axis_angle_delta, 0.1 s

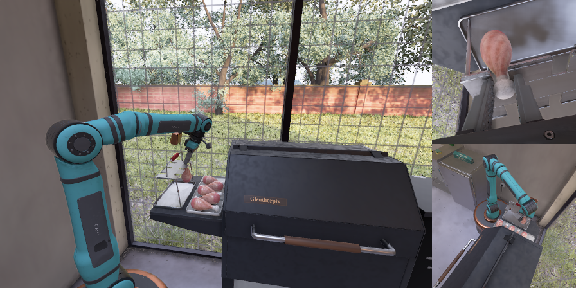R 407 333 1015, -36 11 -93, -40 -92 4, 25. Base. Camera 303 -665 1380, 25 93 -26, 97 -26 1

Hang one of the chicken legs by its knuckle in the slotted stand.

position: -0.1 0.1 0.1; gripper: 3.6
base: 0.0 0.0 0.0
